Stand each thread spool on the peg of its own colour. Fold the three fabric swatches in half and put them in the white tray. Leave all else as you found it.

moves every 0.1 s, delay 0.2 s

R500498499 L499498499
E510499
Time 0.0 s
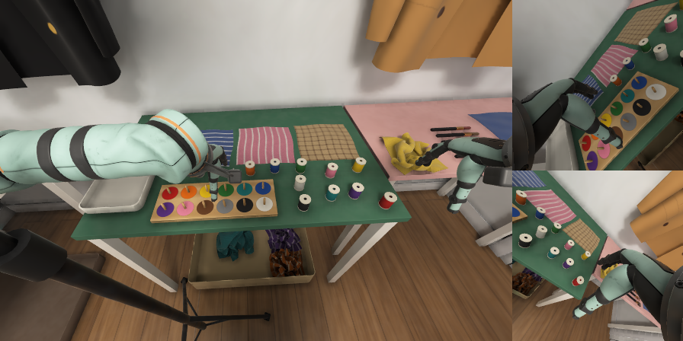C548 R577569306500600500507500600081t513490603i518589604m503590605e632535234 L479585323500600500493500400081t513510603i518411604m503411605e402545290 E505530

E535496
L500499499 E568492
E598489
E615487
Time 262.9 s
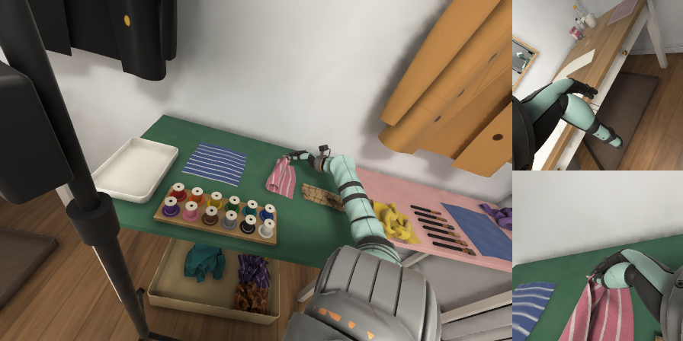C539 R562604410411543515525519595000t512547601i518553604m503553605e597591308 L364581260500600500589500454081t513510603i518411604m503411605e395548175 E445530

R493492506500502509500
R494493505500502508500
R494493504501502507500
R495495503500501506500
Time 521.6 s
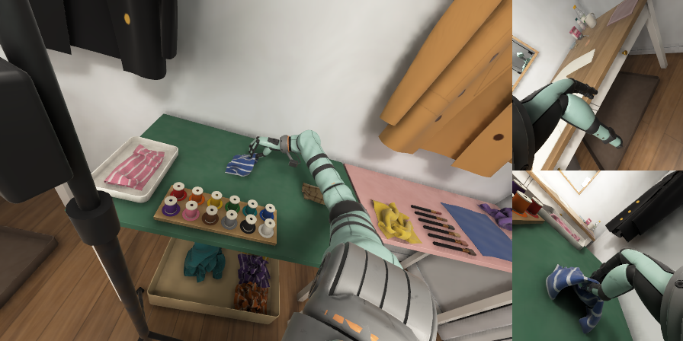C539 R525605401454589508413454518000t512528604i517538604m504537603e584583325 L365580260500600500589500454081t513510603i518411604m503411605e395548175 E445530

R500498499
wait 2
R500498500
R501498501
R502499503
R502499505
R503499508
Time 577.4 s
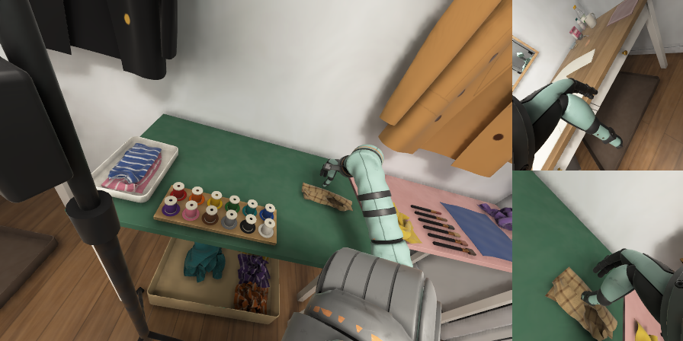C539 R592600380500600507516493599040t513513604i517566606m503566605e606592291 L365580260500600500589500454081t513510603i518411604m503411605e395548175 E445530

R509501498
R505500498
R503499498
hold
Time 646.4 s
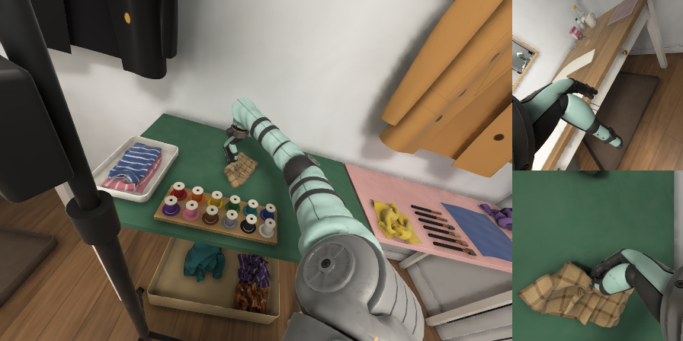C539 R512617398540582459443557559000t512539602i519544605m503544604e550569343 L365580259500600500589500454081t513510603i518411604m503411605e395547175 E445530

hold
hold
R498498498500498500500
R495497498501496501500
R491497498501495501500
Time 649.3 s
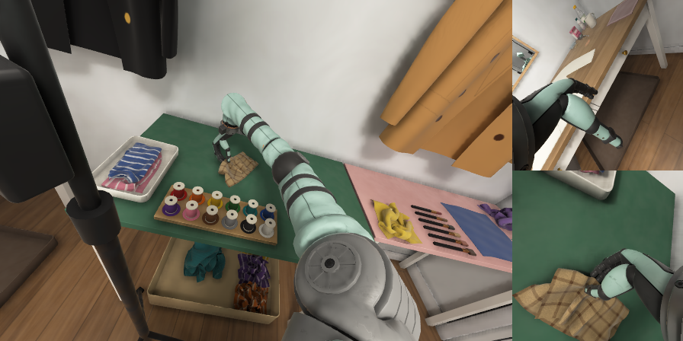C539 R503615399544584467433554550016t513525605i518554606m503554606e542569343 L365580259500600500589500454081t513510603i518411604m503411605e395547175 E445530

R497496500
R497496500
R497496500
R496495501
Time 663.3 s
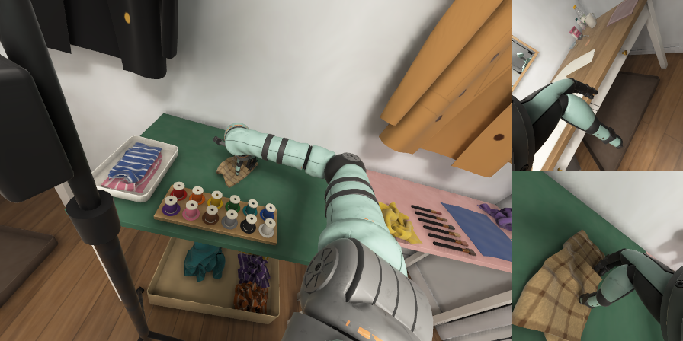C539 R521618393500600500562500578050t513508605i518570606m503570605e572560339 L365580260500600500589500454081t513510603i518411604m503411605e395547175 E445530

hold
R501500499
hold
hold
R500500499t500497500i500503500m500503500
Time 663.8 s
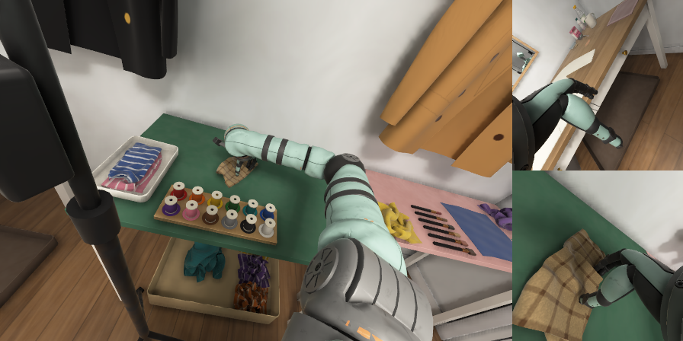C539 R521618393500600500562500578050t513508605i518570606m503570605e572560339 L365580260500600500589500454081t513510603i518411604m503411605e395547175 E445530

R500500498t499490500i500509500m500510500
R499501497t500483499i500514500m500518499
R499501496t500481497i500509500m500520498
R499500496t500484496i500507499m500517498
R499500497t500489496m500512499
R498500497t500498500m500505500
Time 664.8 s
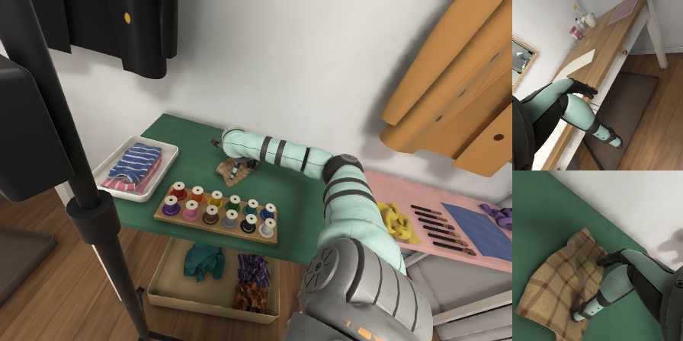C539 R520619391500600500562500578081t512487602i518587605m503595604e572561339 L365580260500600500589500454081t513510603i518411604m503411605e395547175 E445530

R499500497t500508502i500496501
R499501497t500517503i500491502m500491502
Rt501525503i499485503m500488502
R500501498
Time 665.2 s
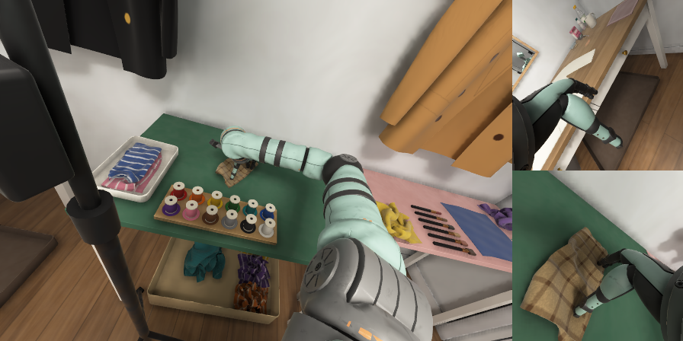C539 R519619390500600500562500578081t513493604i518586605m504593604e571561340 L365580260500600500589500454081t513510603i518411604m503411605e395547175 E445530

Rt501515501i500492501m500492501
Rt500505500i500498500m500497500
Rt500499499i500502499m499500500
Rt500497499i500504499m500501500
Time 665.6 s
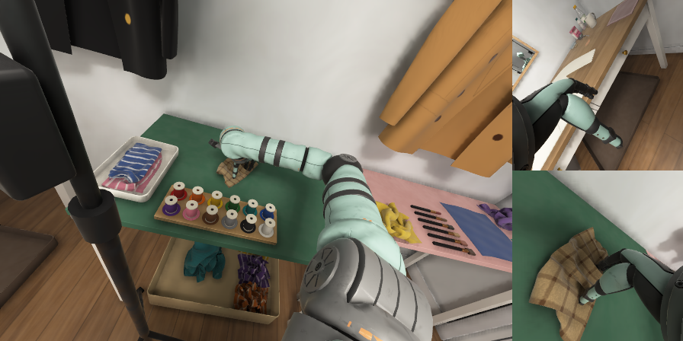C539 R518618390500600500562500578059t512508607i517575607m504584606e571561340 L365580260500600500589500454081t513510603i518411604m503411605e395548175 E445530

Rt501497499
Rt501494499i500506499m500502500
Rt501488499i500508499m500504500
Rt501484498i501510498m500506500
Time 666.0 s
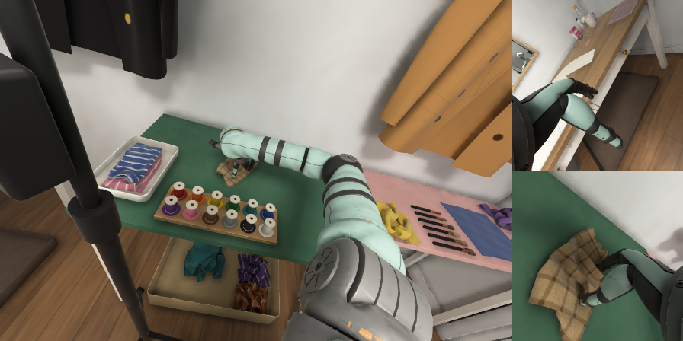C539 R518618390500600500562500578062t512506606i517578607m504584605e571561340 L365580260500600500589500454081t513510603i518411604m503411605e395548175 E445530

Rt500485497i501508498m500507500
Rt500489497i501506498m500508500
Rt500492497i500502499m500509499
Rt500498499
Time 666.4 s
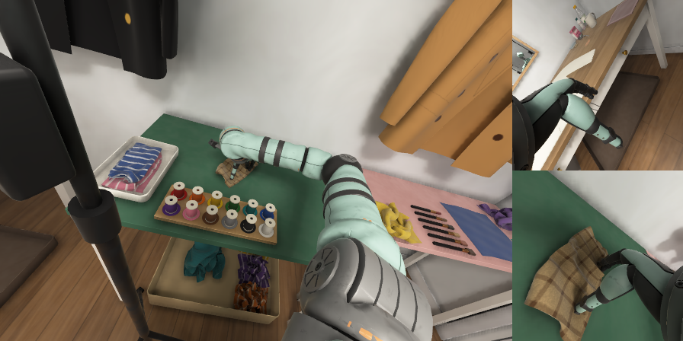C539 R518618390500600501562499578081t513491604i518588605m504584605e571561340 L365580260500600500589500454081t513510603i518411604m503411605e395548175 E445530

Rt500501500m499508499
hold
Rt500502501m499505500
hold
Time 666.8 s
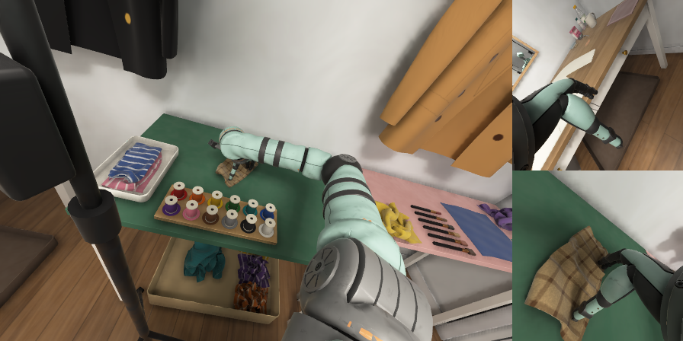C539 R518619390501600501562499578081t513488602i518589604m504590605e571561340 L365580260500600500589500454081t513510603i518411604m503411605e395547175 E445530

hold
Rm500502500
Rm500501500
Rm500500501
hold
R501500500m500499501
R501500500
Rm500498500
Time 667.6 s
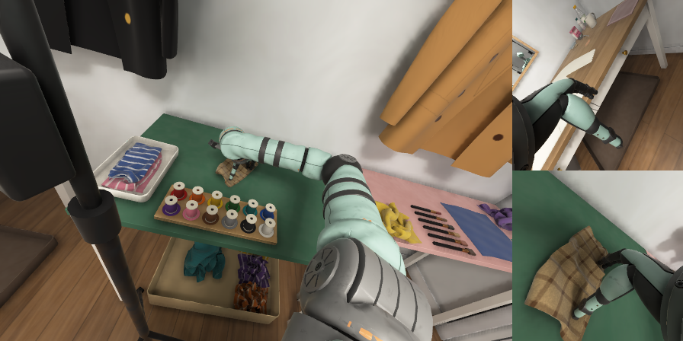C539 R518619390501600501562499578081t513489603i518590604m503592605e571561340 L365580260500600500589500454081t513510603i518411604m503411605e395547175 E445530

hold
R501500500
Rm500498501
Rm500497501
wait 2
R501496499m501497501
R501494499m501496501
R501491499
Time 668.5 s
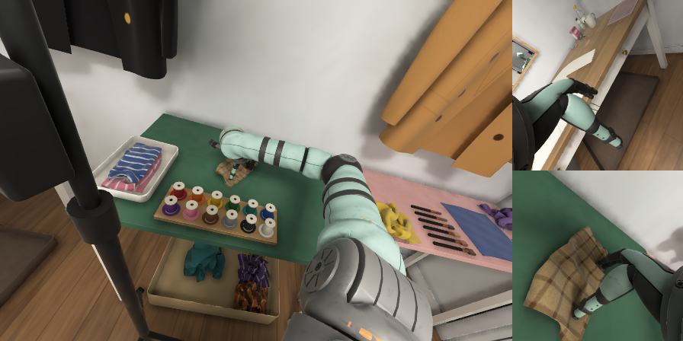C539 R518619390501600500562499578081t513489603i518589604m503591605e571561340 L365580260500600500589500454081t513510603i518411604m503411605e395547175 E445530

R500488499m500501500
R500488499
R501489499
R501493499
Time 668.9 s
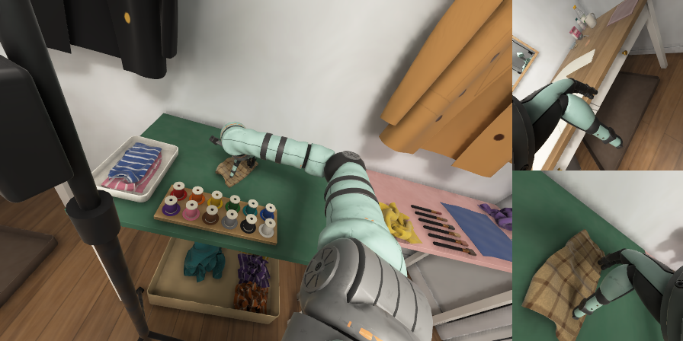C539 R518615390500600500562500578081t513489603i518589604m504589606e572558340 L365580259500600500589500454081t513510603i518411604m503411605e395547175 E445530

hold
hold
R500497499t500505501i500490501m500495499
R500495499t500511501i500484501m500489499
R500494498500499500500t500512501i500484501m500489500
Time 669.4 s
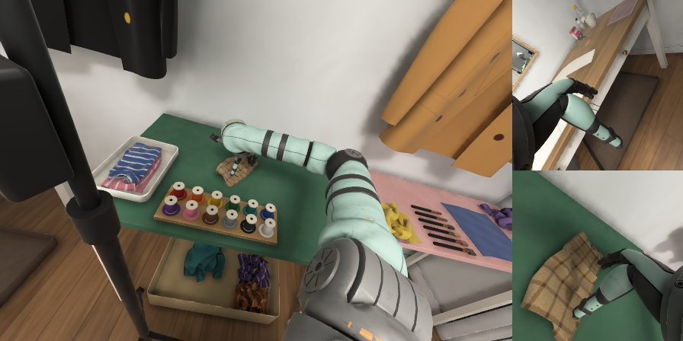C539 R519613390500600500562500578081t513489603i518589604m504589606e572557340 L365580260500600500589500454081t513510603i518411604m503411605e395547175 E445530

R499494497t500513500i500488500m500488500
R497495496500499500500t500511500m500488500
R495496496t500504500m500498500
R494497495500498500500t500513500i500490500m500495500
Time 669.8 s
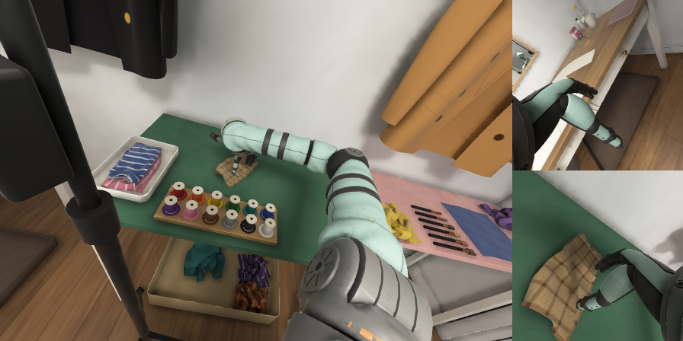C539 R518611389500600500562500579057t513504605i518571605m504576605e572556340 L365580260500600500589500454081t513510603i518411604m503411605e395547175 E445530

R494498495t500503500i500499500
R494498495500499501500t500509500i500495500m500495500
R493498495499499501500t500498500i500504500m499498500
R494499495
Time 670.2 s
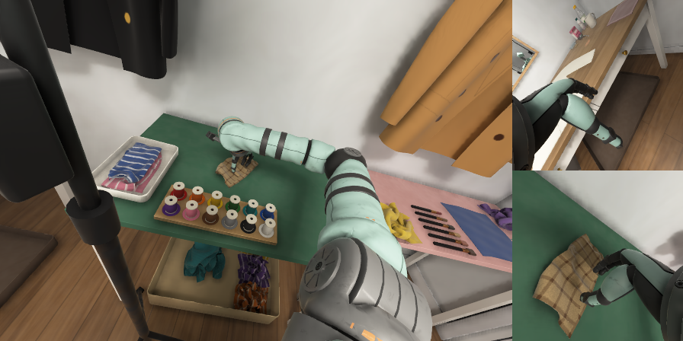C539 R515611388500600500560500580043t513512605i518565605m504570605e570557340 L365580260500600500589500454081t513510603i518411604m503411605e395547175 E445530

R495499495500499500500
R495499496500498500500
R495500497
R497500497500499500500t500499500
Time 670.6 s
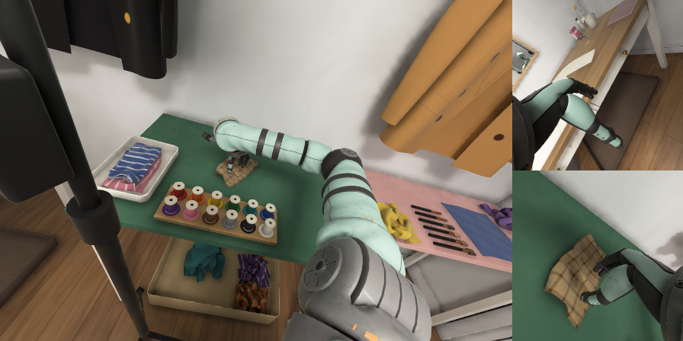C539 R513611386499600499559501581044t513511605i518568605m503569605e569558341 L365580260500600500589500454081t513510603i518411604m503411605e395547175 E445530

R498500497
hold
hold
hold
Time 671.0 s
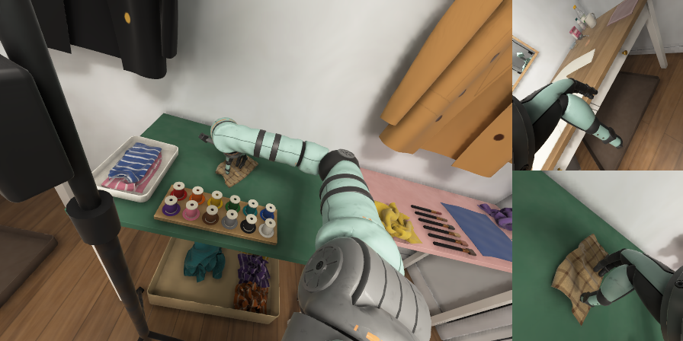C539 R511612385500600499557501582046t513510605i518568605m503569605e568559341 L365580260500600500589500454081t513510603i518411604m503411605e395547175 E445530

R501500499
R500503499
R500505499
R500505499
R500506499
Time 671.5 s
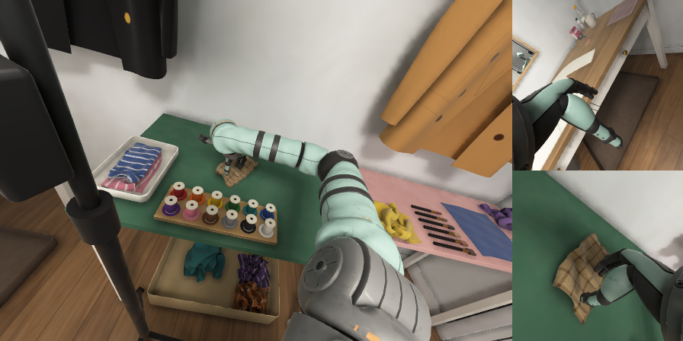C539 R511613385500600499557501582046t513510605i518568605m503569605e568560341 L365580260500600500589500454081t513510603i518411604m503411605e395547175 E445530

R500506499
R500504499
R501502499
R501501499
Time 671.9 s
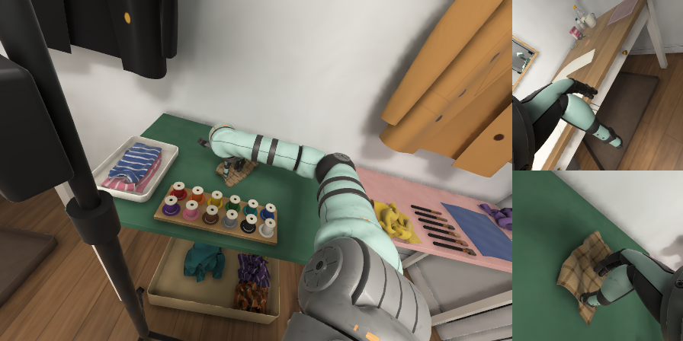C539 R510616385499600499557501582046t513510605i518568605m503569605e567562341 L365580260500600500589500454081t513510603i518411604m503411605e395547175 E445530

hold
R500499499
hold
hold
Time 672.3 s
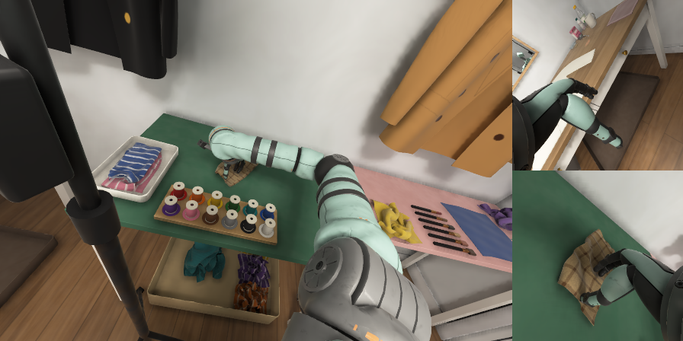C539 R510618385499600499557501582046t513510605i518568605m503569605e567563341 L365580260500600500589500454081t513510603i518411604m503411605e395547175 E445530

hold
R501499499
hold
R500500499
hold
hold
R501500499m501500500
hold
hold
R500501499
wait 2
Rt500502500i500497500m500498500
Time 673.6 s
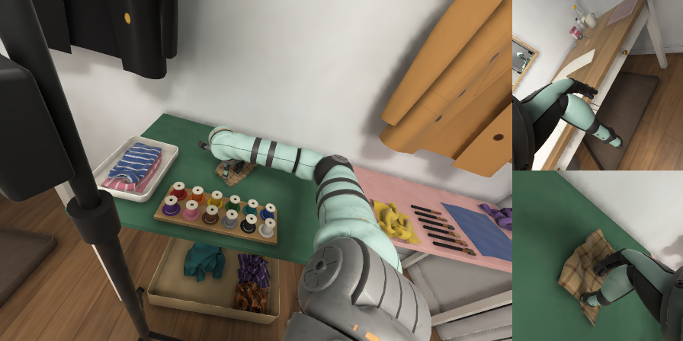C539 R510618386499600499557501582046t513510605i518568605m504569605e567563341 L365580260500600500589500454081t513510603i518411604m503411605e395547175 E445530

Rt500505500i500495500m500495500
R500501498
R499501497i500495500m500495500
R499501497t500505500i500495500m500495500
R500501497t500505500i500495500m500495500
R500501497i500495500m500495500
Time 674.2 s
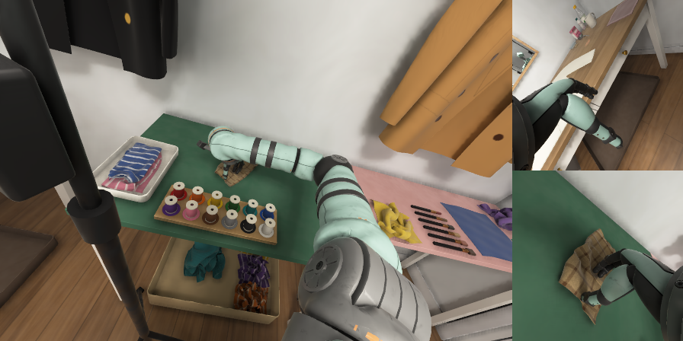C539 R510618385499600499557501582038t512513605i518563605m504564605e567563341 L365580260500600500589500454081t513510603i518411604m503411605e395548175 E445530

Rt500505500i500495500m500495500
R500501498t500505500i500495500m500495500
R499501497t500505500i500495500m500495500
Rt500506500i500495500m500495500
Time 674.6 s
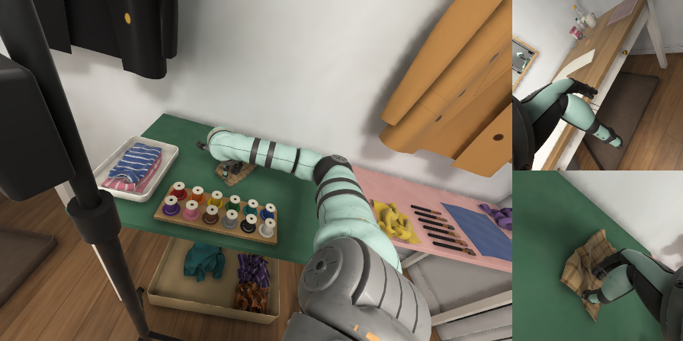C539 R509618384499600499557501582030t512516605i518559605m504558605e567563341 L365580260500600500589500454081t513510603i518411604m503411605e395547175 E445530

R500501498t500506500i500494500m500495500
R500502497t500506500i500494500m500495500
R500502497t500507499i500494499m500495500
R500501498t500507499i500493499m500495500
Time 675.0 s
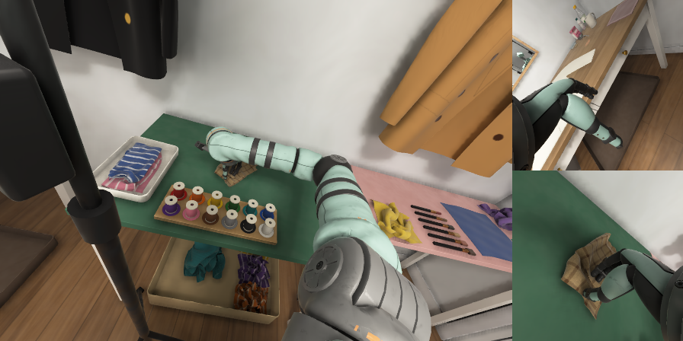C539 R509618384499600499557501582022t512519605i518554606m504553605e567564341 L365580260500600500589500454081t513510603i518411604m503411605e395547175 E445530

Rt500507500i500494500m500495500
Rt500501500i500495500m500495500
R501502499i500494500m500495500
Rt500501499i500493499m500495500
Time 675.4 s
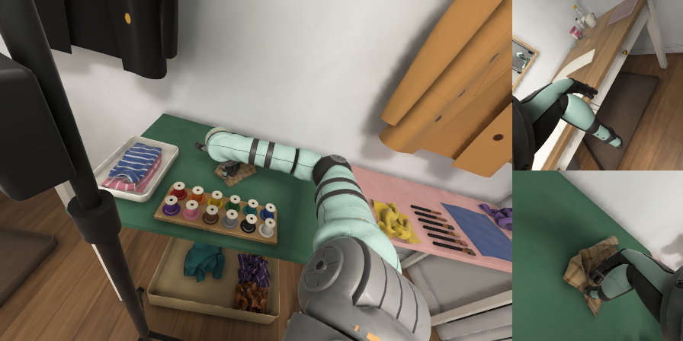C539 R508618383499600499557502582011t513523605i518547606m504546605e566564341 L365580260500600500589500454081t513510603i518411604m503411605e395547175 E445530

Ri500493498m500495499
Ri500494498m500494499
Rt501513497i499494497m500497498
R501501500t502522493i498490495m500496497
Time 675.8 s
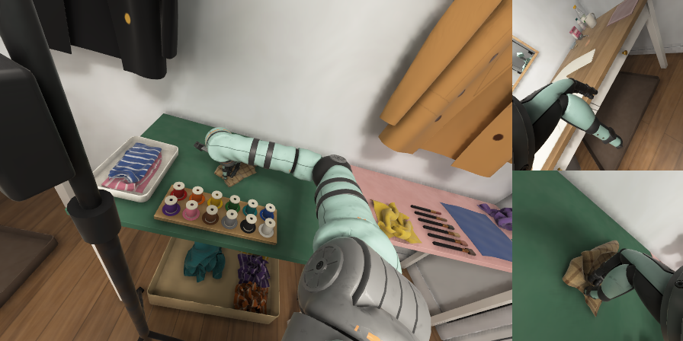C539 R508618383499600499557501582007t513522605i518542605m504542606e566564341 L365580260500600500589500454081t513510603i518411604m503411605e395548175 E445530

Rt503530488i498485492m500494495
R501501500
Ri497487493
Rt503527489i498486493
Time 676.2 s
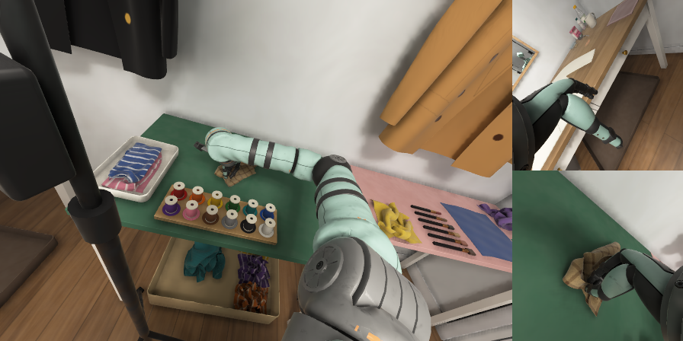C539 R508618383499600499557502582000t513527604i518537604m502539603e566564341 L365580260500600500589500454081t513510603i518411604m503411605e395547175 E445530

Ri498485492m502494497
R501499500m502493497
R501498500t503528488i497484491m502492497
R502498500
